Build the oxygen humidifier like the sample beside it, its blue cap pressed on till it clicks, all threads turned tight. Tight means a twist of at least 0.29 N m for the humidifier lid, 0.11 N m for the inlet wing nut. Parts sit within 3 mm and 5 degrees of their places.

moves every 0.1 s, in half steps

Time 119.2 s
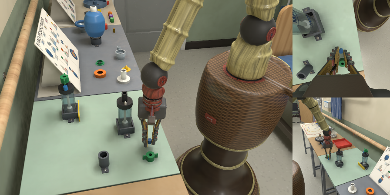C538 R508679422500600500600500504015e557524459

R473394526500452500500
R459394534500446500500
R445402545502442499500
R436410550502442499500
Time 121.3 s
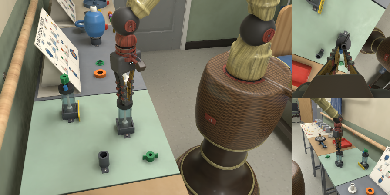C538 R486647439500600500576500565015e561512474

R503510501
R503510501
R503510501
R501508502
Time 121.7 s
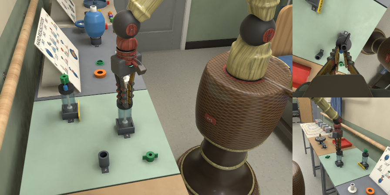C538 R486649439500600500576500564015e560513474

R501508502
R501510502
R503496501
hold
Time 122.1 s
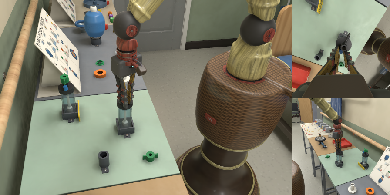C538 R487650439499600501576500564015e560514473

hold
hold
hold
hold
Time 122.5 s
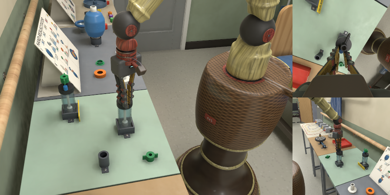C538 R486650439500600500576500565015e560513474

R501496502500500500510
hold
hold
hold
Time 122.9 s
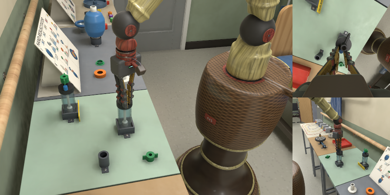C538 R486650439500600500576500565018e560514474

hold
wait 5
R503498501
R504498501
hold
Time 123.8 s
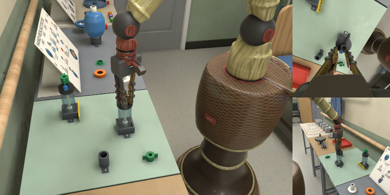C538 R486650439500600500576500565025e560513474

R503496501
hold
hold
R501482502498500501527
R502464499
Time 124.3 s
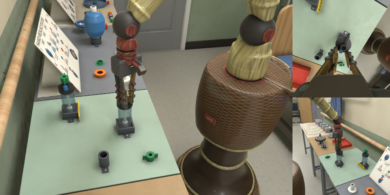C538 R487650439500600500576500565025e561513474

R507450496499492503500
R513456487498482507500
R524488469492464520500
R535526453489446531500
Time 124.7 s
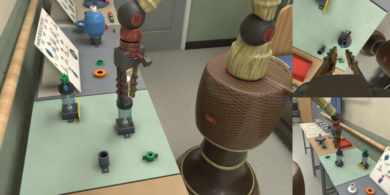C538 R488642437496600498571504570030e567509476

R543550446490432535500
R543554444495424531500
R541556447503418522500
R540558449511416513500
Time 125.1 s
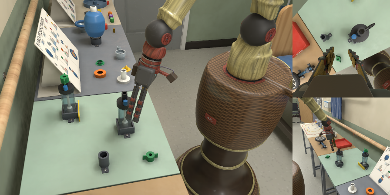C538 R497653424478597486521518596052e573510474

R542560448517416507500
R542560448519418500500
R541558451523424488500
R539556458527434479500
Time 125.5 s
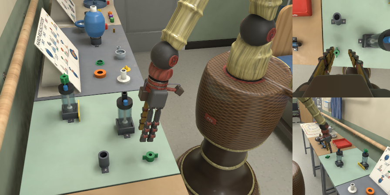C538 R505666414486598489466505594052e567516464

R531550465522448478500
R524544475515462482500
R515532489508478491500
R510522497503488497500
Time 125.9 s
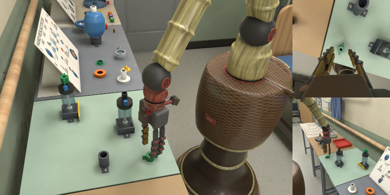C538 R509675408499600500442500581052e560524453

R503510501
hold
hold
hold
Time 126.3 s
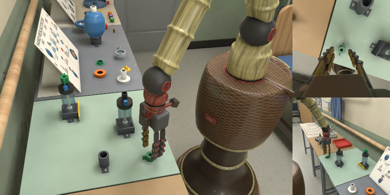C538 R510677408500600500439500579052e559525452

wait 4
R499508504
R499520504
R499534504
R498536501
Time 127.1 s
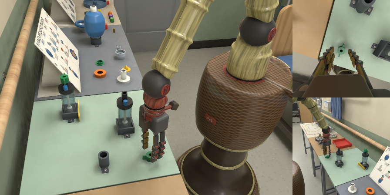C538 R510681408500600500439500580052e557528451

R498530501
R501518502
R501506502
hold
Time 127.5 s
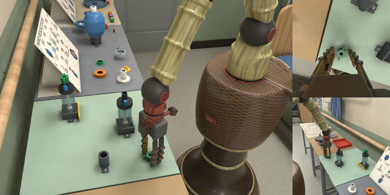C538 R509686408500600500439500580052e555531449

hold
R501498504499500498460
R501498504499500498460
R499496503500500500460
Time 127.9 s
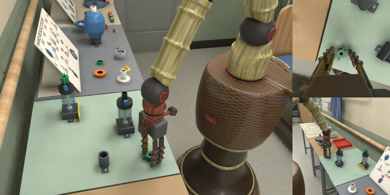C538 R510686408500600500439500580052e555531449

hold
R501496502
R501498502500500500460
R501498502500500500461
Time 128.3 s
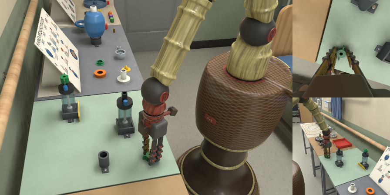C538 R509686408500600500439500580035e555531449

hold
hold
hold
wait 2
R499480504498496501500
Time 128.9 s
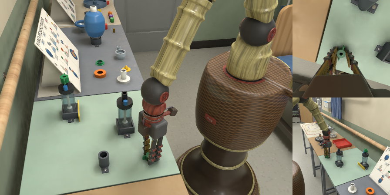C538 R509686408500600500439500580029e555531449

R497460509498488501500
R487432523500472500500
R476416537502456499500
R466408549502440499500
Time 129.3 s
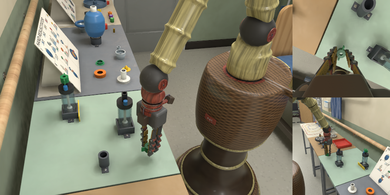C538 R507675411500600500426500568029e558524455

R462410557502428499500
R458414560502422499500
R459416562502418499500
R461420561502416499500
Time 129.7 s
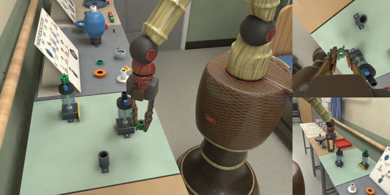C538 R499658423500600499402500522029e562516466

R459420562503416501500
R458418564503418501500
R457418567501422502500
R455428567500434500500
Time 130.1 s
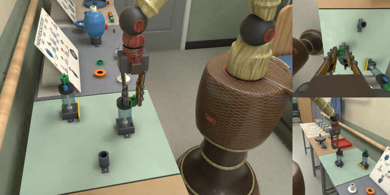C538 R492645433500600500404500473029e566510474

R458444564502448499500
R467476548502464499500
R480502530503478501500
R492520513503488501500
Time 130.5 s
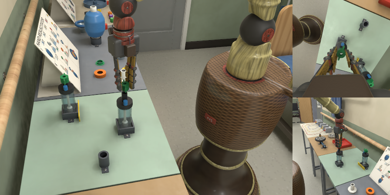C538 R485636444501600499418500443029e565509479

R499518504501494502500
R503510501
hold
R503496501500500500500
